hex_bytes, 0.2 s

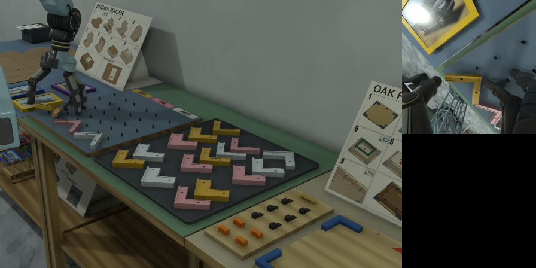R -487 638 1729, -18 97 -18, 98 18 3, 93, tips 0 -74 176, 30 94 172, 0 43 178, -30 88 180. Base. Camera 693, 0 40 92, 100 -1 0

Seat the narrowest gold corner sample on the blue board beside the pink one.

8028038308008008006588008008008008267EA8008008008007F4804800800800
